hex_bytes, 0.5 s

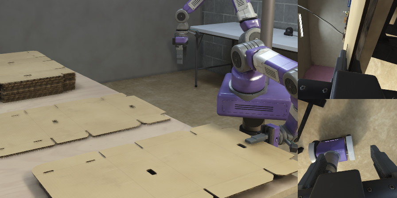R 162 466 2158, 0 100 0, 26 0 97, 94. L 349 608 1401, -85 -2 -52, -1 100 -1, 8. Camera 637, 0 30 95, 100 1 0

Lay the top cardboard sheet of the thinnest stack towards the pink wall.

80080080080080080000080692A7F17C28557FDFFC
